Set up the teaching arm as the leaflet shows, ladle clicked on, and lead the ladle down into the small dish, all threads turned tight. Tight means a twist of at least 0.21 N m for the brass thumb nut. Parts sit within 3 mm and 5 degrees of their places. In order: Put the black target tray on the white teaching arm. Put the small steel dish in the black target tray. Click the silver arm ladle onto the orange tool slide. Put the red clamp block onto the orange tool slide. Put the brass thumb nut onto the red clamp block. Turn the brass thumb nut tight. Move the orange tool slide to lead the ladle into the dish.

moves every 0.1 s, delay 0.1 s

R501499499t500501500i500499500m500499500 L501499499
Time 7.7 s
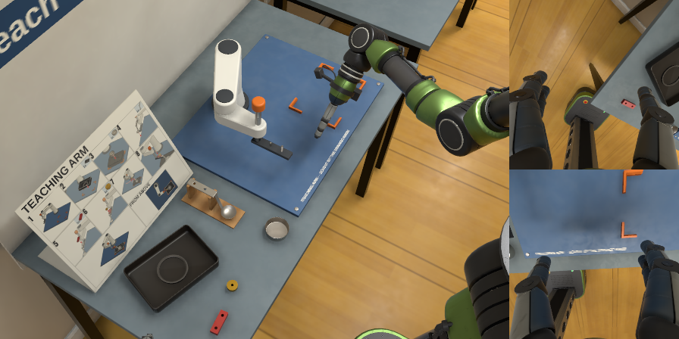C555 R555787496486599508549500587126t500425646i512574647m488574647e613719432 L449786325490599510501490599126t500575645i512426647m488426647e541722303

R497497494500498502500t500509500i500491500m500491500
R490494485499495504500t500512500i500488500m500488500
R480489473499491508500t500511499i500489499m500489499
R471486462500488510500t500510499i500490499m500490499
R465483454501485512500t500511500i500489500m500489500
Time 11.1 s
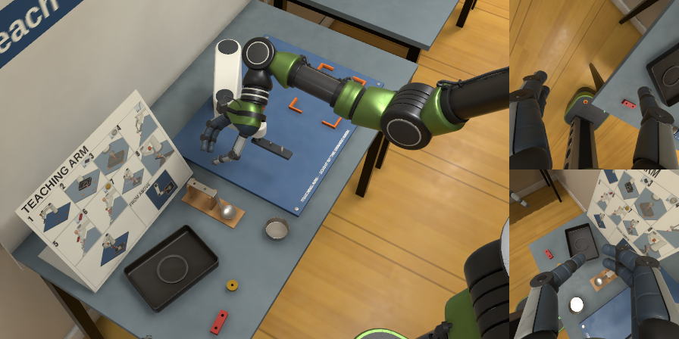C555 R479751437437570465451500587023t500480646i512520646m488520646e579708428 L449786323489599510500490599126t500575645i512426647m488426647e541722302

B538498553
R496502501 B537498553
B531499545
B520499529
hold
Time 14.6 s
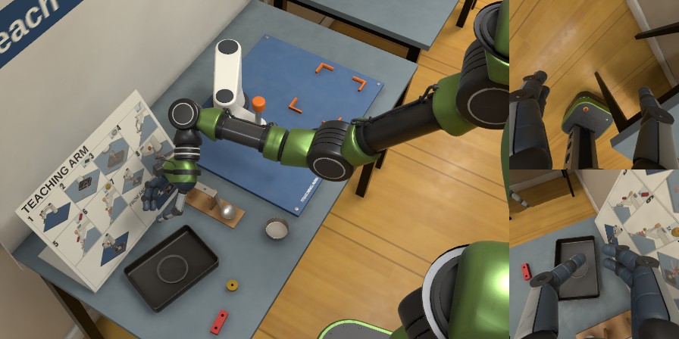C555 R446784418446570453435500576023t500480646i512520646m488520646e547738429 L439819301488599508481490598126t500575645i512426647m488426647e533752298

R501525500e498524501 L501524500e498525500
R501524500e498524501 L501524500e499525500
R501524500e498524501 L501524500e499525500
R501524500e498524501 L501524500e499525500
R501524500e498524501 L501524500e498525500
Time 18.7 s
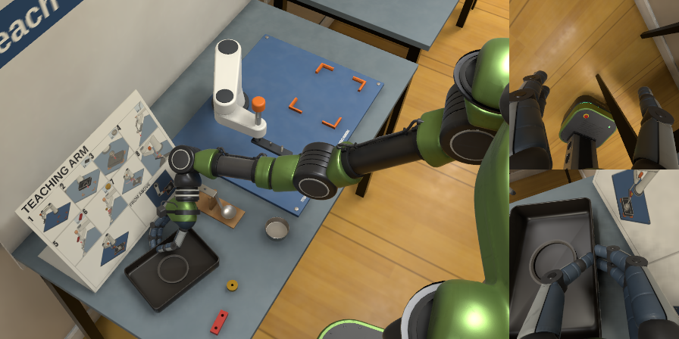C555 R443822415446569452434500575000t500494644i512507646m488508646e540756429 L439841301488599508481490598126t500575645i512426647m488426647e533776298

hold
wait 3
R501485500
R501472502500501500500
R501459510499507500500
R502453519497514499500
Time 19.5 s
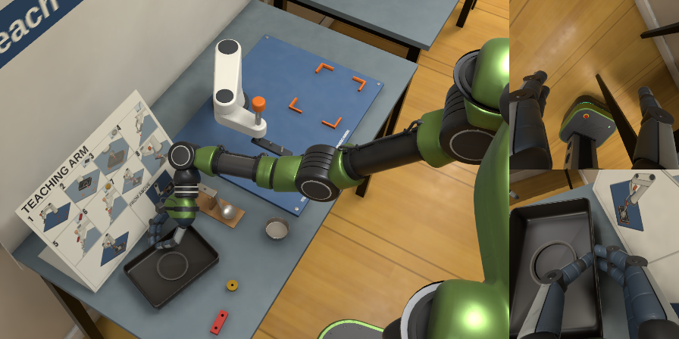C555 R443816415445569453435499576000t500494644i512507646m488508646e542758429 L438841301488599508481490598126t500575645i512426647m488426647e533776298

R504450529497520499500
R507450534497522499500
R511450538498523499500
R515449539498523499500
R518449540498523499500
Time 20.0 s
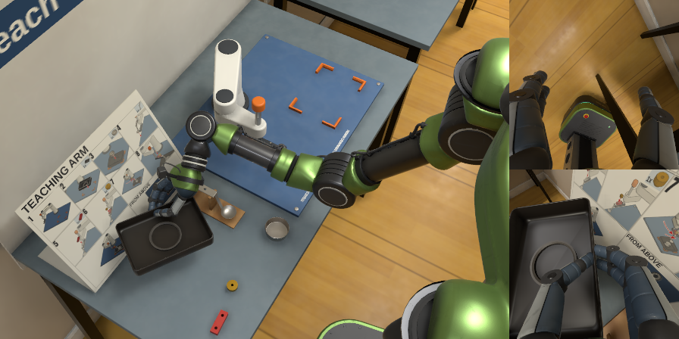C555 R445795429435569470460503592000t500494644i512507646m488508646e552766429 L439841301488599508481490598126t500575645i512426647m488426647e533776298

R521449540499523499500
R524451541499524499500
R526452541500524499500
R527454541500524499500
R529456541501523499500
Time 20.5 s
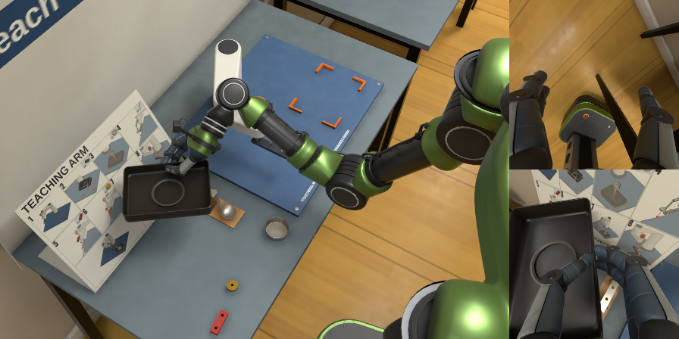C555 R454774448429571494495504600000t500494644i512507646m488508646e561770431 L439841301488599508481490598126t500575645i512426647m488426647e533776298

R530460540501523499500
R531462540501524500500
R532465540501524500500
R533467539501524501500
R534470538501523501500
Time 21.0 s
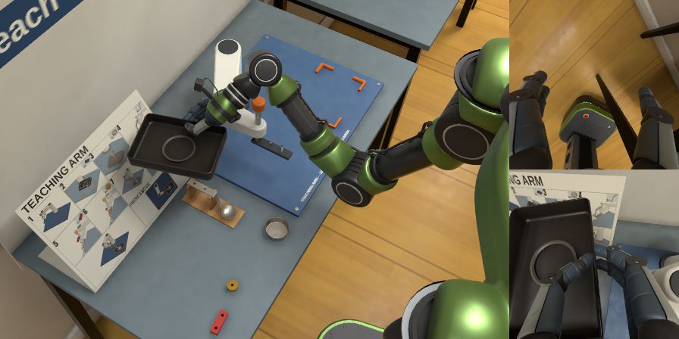C555 R466757466432571520530502595000t500494644i512507646m488508646e565771434 L439841301488599508481490598126t500575645i512426647m488426647e533776298

R534473538501524501500
R535476538501524501500 L501499500
R536478538500524501500
R537481537500524502500
R537484537500524502500
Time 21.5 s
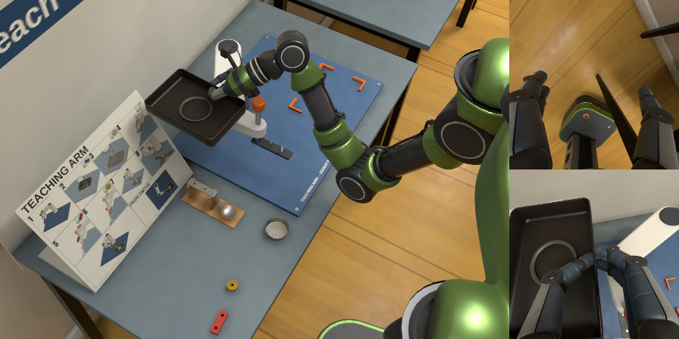C555 R481746484443570543562502579000t500494644i512507646m488508646e568772437 L439841301488599508481490598126t500575645i512426647m488426647e533776298

R539488537501524502500
R539491537501523502500 L501499500
R541494537500523502500t500529480m500473484
R542497537500524501500
R543502537500524501500
